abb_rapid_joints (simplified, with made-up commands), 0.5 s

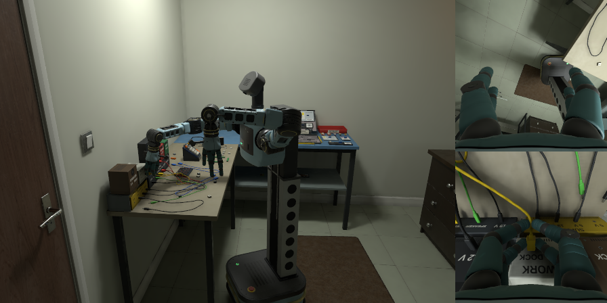R joints 84 28 -82 68 74 -88 -26, 622 -194 923, 15 -7 -99, 41 91 0, 1, tips 19 -9 129, 19 8 129, -19 13 131, -19 -13 131. L joints -6 122 22 103 124 -95 112, 414 363 1132, 0 0 -100, -1 -100 0, 112, tips 19 66 131, 19 -66 131, -19 -66 131, -19 66 131. Torso joints 672. Base. Camera 719 1537 1600, -29 -91 -31, -95 31 -1
T_ROB_R: MoveAbsJ [84.0,28.4,-82.2,68.2,73.9,-87.9,-26.3], v10, fine, tool0;
T_ROB_R: g_MoveTo 0.8;
T_ROB_R: Set_thumb [18.7,-8.8,129.1];
T_ROB_R: Set_index [18.6,8.2,129.1];
T_ROB_R: Set_middle [-18.6,12.5,130.9];
T_ROB_R: Set_ring [-18.6,-12.9,131.1];
T_ROB_L: MoveAbsJ [-6.2,121.5,21.8,102.6,123.9,-95.0,111.7], v10, fine, tool0;
T_ROB_L: g_MoveTo 111.7;
T_ROB_L: Set_thumb [18.6,66.1,131.0];
T_ROB_L: Set_index [18.6,-66.1,131.0];
T_ROB_L: Set_middle [-18.6,-66.1,131.0];
T_ROB_L: Set_ring [-18.6,66.1,131.0];
Set_torso [671.7];
Set_base [0.0,0.0,0.0];

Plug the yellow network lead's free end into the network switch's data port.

T_ROB_R: MoveAbsJ [84.4,28.9,-81.9,69.7,74.2,-88.9,-25.5], v20, fine, tool0;
T_ROB_R: g_MoveTo 25.6;
T_ROB_R: Set_thumb [18.7,-21.2,130.6];
T_ROB_R: Set_index [18.6,20.8,130.6];
T_ROB_R: Set_middle [-18.6,20.9,130.8];
T_ROB_R: Set_ring [-18.6,-21.2,130.9];
T_ROB_L: MoveAbsJ [-5.4,121.0,21.5,103.1,123.6,-95.3,111.9], v10, fine, tool0;
Set_base [-0.4,0.1,0.0];
